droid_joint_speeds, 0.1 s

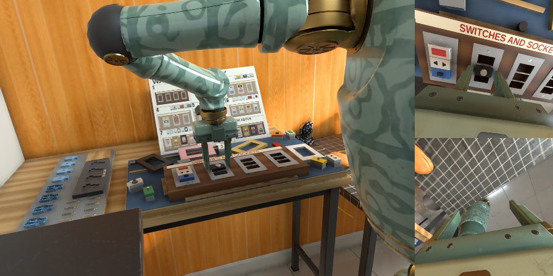R joints 74 47 -81 101 109 -105 86, 465 -242 113, 0 0 -100, 0 -100 0, 110. L joints 74 96 -101 126 93 -75 75, 270 433 72, 0 0 -100, 33 -94 0, 48. Torso joints 400. Base. Camera -437 348 408, 93 14 -34, 12 -99 -8

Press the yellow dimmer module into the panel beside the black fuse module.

[0.00, -0.01, 0.00, -0.03, 0.00, 0.00, -0.01, 0.00, 0.04, -0.18, 0.25, 0.32, 0.18, -0.43, 0.08, 0.57, 0.000, 0.000, 0.000, 0.00]
